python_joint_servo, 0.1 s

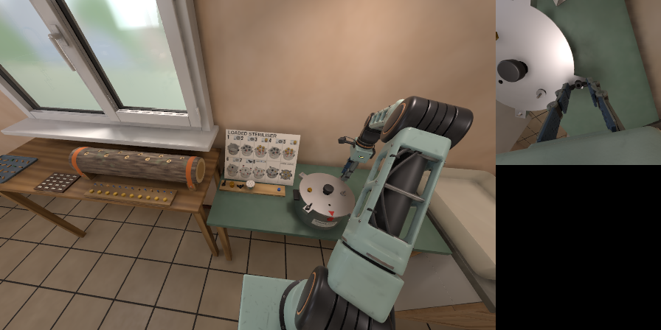R joints 29 52 5 70 -4 58 -98, 586 -275 192, 0 0 -100, 96 -28 0, 40. Torso joints 439. Base. Camera 1 144 797, 70 7 -71, 11 -99 0
arm.servo_j([0.505, 0.907, 0.082, 1.227, -0.077, 1.007, -1.705])
arm.gripper.move(0.040)
torso.move(0.439)
base.move(0.000, 0.000, 0.000)

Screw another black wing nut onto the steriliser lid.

arm.servo_j([0.505, 0.910, 0.081, 1.227, -0.078, 1.004, -1.705])
arm.gripper.move(0.030)
